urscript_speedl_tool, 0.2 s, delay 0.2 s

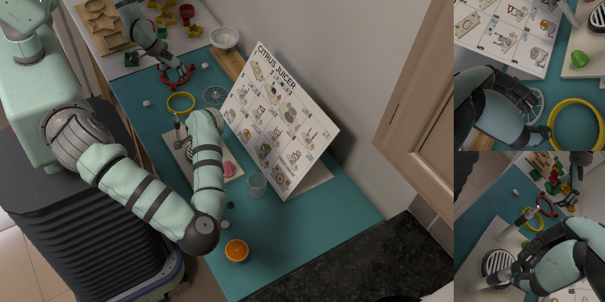R -101 1013 777, -1 100 -1, -32 1 95, 15, tips 12 25 104, 18 52 105, 3 52 105. L -188 1069 1084, 0 100 0, -98 0 20, 28, tips 13 -19 104, 18 -59 105, 3 -59 105. Base. Camera 1999, -1 81 59, 100 1 0

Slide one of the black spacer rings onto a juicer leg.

speedl(in_tool([-0.001, 0.001, 0.056, 0.00, 0.00, 0.00]), a=5) # right
rq_move(255) # right
set_thumb([0.009, -0.001, -0.004]) # right
set_index([0.000, 0.000, 0.000]) # right
set_middle([0.000, 0.000, 0.000]) # right
speedl(in_tool([0.000, 0.000, 0.000, 0.00, 0.00, 0.00]), a=5) # left
rq_move(167) # left
set_thumb([0.000, 0.000, 0.000]) # left
set_index([0.000, 0.000, 0.000]) # left
set_middle([0.000, 0.000, 0.000]) # left
set_base([0.000, 0.000, 0.00])
